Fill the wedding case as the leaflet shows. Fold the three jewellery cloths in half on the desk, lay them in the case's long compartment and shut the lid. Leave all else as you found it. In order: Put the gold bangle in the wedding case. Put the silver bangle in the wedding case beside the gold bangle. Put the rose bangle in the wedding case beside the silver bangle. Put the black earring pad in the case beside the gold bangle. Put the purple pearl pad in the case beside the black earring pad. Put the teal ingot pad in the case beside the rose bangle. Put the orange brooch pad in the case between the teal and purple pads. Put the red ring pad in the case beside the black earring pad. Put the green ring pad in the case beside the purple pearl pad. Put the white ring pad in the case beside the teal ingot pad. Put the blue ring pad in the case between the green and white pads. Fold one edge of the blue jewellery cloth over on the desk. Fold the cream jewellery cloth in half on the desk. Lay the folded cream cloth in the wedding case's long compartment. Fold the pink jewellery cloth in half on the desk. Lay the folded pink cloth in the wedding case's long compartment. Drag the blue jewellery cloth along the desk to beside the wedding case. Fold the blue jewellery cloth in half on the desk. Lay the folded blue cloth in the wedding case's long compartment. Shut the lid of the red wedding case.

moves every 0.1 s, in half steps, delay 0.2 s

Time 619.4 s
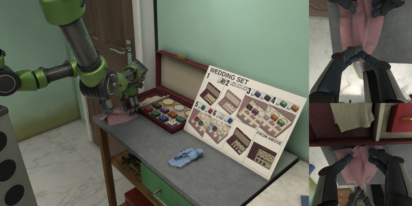C529 R464675553496600494567499426037t500473646i512526646m488526646e451597464 L442666538515598511558501419000t500503645i512495648m488491645e355604494

hold
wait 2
R501500498t500505500i500496501m500496501
R503500495
Rt500506500i500495500m500495500 L501498498
R504502493t500506500i500494500m500494500 L501498496
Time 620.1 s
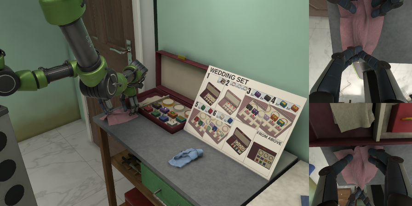C529 R464675553495600494567499426034t500474646i512525647m488525647e451597464 L442667538515598511558501419000t500503645i512495648m488491645e355604494

R504502493t500506500i500494500m500494500 L503500495
R504500491t500506500i500494500m500494500 L501500496
R504502491t500506500i500494500m500494500 L501500496
R504502493t500506500i500494500m500494500 L501498498
R504502493t500507500i500494500m500494500 L503498497501500498500
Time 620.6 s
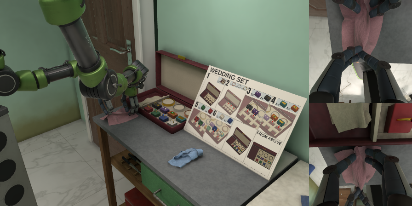C529 R464675552495600494567499426018t500482646i512518647m488517647e451598463 L442667537515598511558501419000t500503645i512495648m488491645e355604494

R504502493t500507499i500494499m500494499
R504502493t500507499i500494499m500494499 L503498497501500498500
Rt500507499i500494500m500494500 L501498498501500498500
R502500493t500506499i500495500m500495500 L501500498
Rt500506500i500495500m500494500 L501500498501500498500
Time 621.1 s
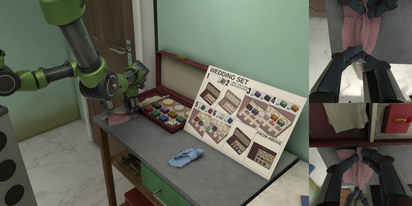C529 R465675552495600494567499426002t500490646i512509646m488509647e451598463 L443666537516598512558501419000t500503645i512495648m488491645e355604494

Rt500502500i500494500m500493499 L501500498502500499500
Rt500502499i500494500m500493499 L499498498
Rt500507497i500496498m500495498
Rt500514494i500492495m500491495
Rt500519491i500488494m500487493
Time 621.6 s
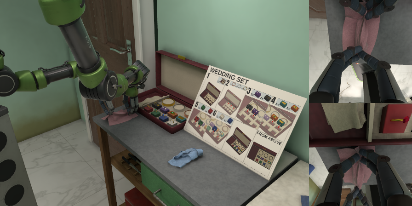C529 R466675551496600494567499426000t500490647i512505648m488505648e451598462 L444666537517598513558501419000t500503645i512495648m488491645e355604493

R499502498t500520491i500487494m500486493
Rt500519491
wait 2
R499500498500502500500
R499496498500504500500 L499496498
R499490498500508500500 L498490499500502500500
R498482501500512500500 L498486499
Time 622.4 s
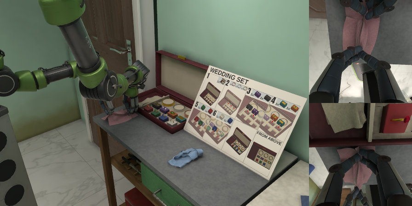C529 R466675551495600494567499425000t500492646i512506647m488505648e451598462 L443666537517598513558501419000t500503645i512495648m488491645e355604493

R496476501501516502500 L496482499499504498500
R497472503502518501500 L496480499
R496470501502514501500 L495476497
R496468501 L497476497500498500500
R497468503500500500500 L499474496500496500500
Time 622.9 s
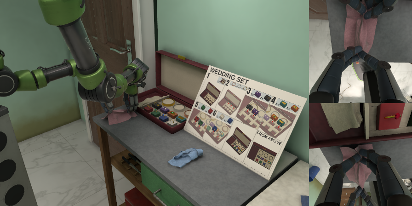C529 R465671551494600495559499420000t500493646i512506647m488505648e450599460 L443664537518598512556500417000t500503645i512495648m488491645e354604493

R497468503500496500500 L499474496500496500500
R497470503500494500500 L499476496500496500500
R496474501 L497480497500496500500
R498480501500496500500 L498484499500496500500
R498486501 L498488499
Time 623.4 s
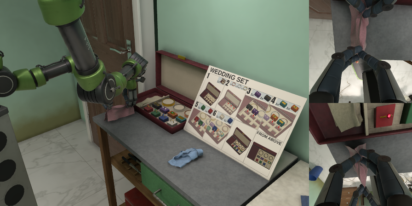C529 R465665552494600496558500419000t500493646i512506647m488505648e450599459 L443658537517598513558500419000t500503645i512495648m488491645e353604493

hold
hold
hold
hold
hold
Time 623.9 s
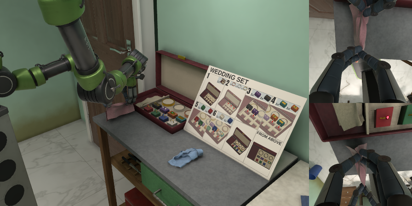C529 R464662553494600495560500420000t500493646i512506647m488505648e450599459 L443656537517598513560500420000t500503645i512495648m488491645e353604492

hold
R499502498 L499502496
R499504498 L501504496500498500500
R501510496500498500500 L502510493
R502514493 L504514493500498500500
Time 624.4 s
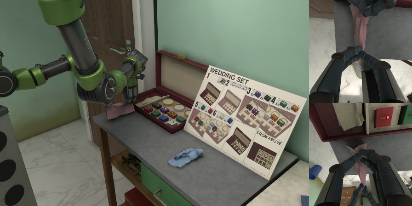C529 R464662553494600495560500420000t500493646i512506647m488505648e450599459 L443656537517598513560500420000t500503645i512495648m488491645e353604492

R506518490500498500500 L505518488500498500500
R509518487500498500500 L509520485
R511516485502496501500 L511518480502496501500
R512512482505494505500 L515516478503494503500
R513510480505494505500 L516512475505494505500
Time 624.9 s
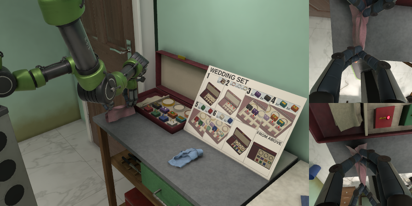C529 R465666551494600495561500421000t500493646i512506647m488505648e450599459 L444660535517598513561500421000t500503645i512495648m488491645e353604492

R515508479505494505500 L516510475505494505500
R515506479505496505500 L516508475506496507500
R515506479506496507500 L516510475506496507500
R513506480506496507500 L516510475505496505500
R513506480504494507500 L518510475505494505500
